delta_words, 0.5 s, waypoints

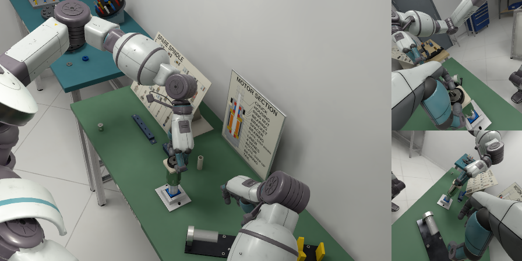R 177 925 611, -1 100 0, -50 -1 86, 41, tips 22 15 146, 22 100 148, 9 54 93. L -5 957 811, -12 99 -8, -32 3 95, 23, tips 24 -28 133, 25 -88 136, 9 -55 78. Base. Camera 1143, 5 70 71, 100 -7 0

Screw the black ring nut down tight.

R right 0t500500500i500500500m500500500 L left 1 cw 12 tipleft 1 close 15t500493498i501508497m500500500 B500500500
